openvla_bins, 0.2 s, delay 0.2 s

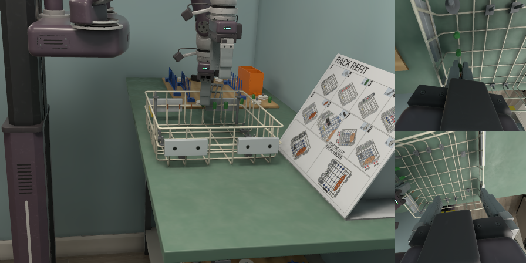R 57 -156 1244, -4 95 31, 18 31 -93, 94. L 24 -94 1513, -5 95 31, -7 31 -95, 11. Base. Camera 459, 4 -95 -31

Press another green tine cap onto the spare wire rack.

128 128 128 128 128 128 255 127 132 129 128 128 128 0 128 128 128
